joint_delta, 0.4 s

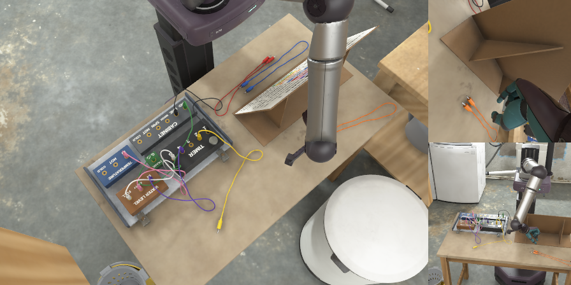R joints -11 75 -24 78 60 84 140, 488 96 92, 17 58 -80, -96 26 -2, 11, tips 15 29 124, 15 65 125, 6 44 74, -10 41 66, -21 39 60. Torso joints 862. Base. Camera 698 -431 1149, -33 20 -92, 63 78 -5

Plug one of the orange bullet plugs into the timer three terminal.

R506542520481509484486501t500499500i500500500m500500500l500500500 B500500500
